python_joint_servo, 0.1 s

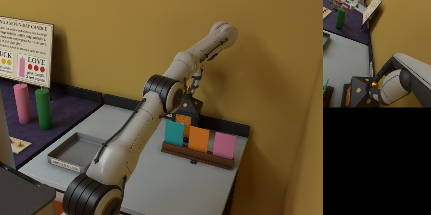R joints 3 53 29 2 105 -104, 790 102 1097, -1 0 -100, 34 94 0, 11, tips 23 44 177, 22 89 178, 10 64 89, -15 61 80, -31 59 72. Torso joints 488. Base. Camera -410 -451 1667, 77 44 -45, 51 -86 4
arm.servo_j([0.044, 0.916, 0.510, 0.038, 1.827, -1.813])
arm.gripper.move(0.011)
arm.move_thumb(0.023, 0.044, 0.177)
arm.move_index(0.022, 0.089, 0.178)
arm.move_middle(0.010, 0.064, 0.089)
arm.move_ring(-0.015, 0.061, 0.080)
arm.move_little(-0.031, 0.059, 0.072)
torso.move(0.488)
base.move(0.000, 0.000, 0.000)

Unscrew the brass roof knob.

arm.servo_j([0.043, 0.852, 0.619, 0.072, 1.731, -1.743])
arm.gripper.move(0.012)
arm.move_ring(-0.015, 0.062, 0.079)
arm.move_little(-0.030, 0.059, 0.072)
